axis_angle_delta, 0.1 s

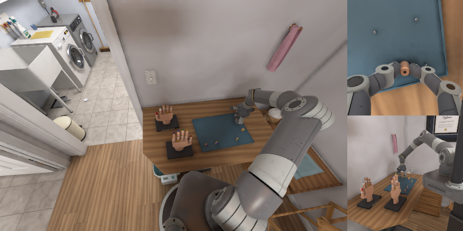R 727 -98 34, 4 1 -100, 98 20 4, 9, tips 0 -18 175, 30 114 166, 0 14 177, -30 119 162. Base. Head 20 54. Camera 9 182 879, 55 20 -81, 34 -94 0

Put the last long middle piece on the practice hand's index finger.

position: 0.0 0.0 0.9; rotation: 0.02 -0.49 0.87 0.1; gripper: 0.0; thumb: 0.0 1.5 -0.6; index: 0.0 -0.4 0.3; middle: 0.0 -2.3 -1.1; ring: 0.0 -0.8 0.6
base: 0.0 0.0 0.0
